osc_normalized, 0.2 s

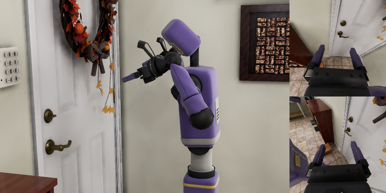R 270 -133 1243, 45 85 -27, 89 -44 12, 68. L 212 321 1248, 93 -9 -35, -7 -100 7, 68. Camera -318 1790 1446, 30 -94 -17, -95 -30 -2

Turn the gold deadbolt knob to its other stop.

[0.000, 0.002, -0.003, 0.000, 0.000, 0.000, -1.00, 0.000, 0.002, 0.002, 0.000, 0.000, 0.000, -1.00]
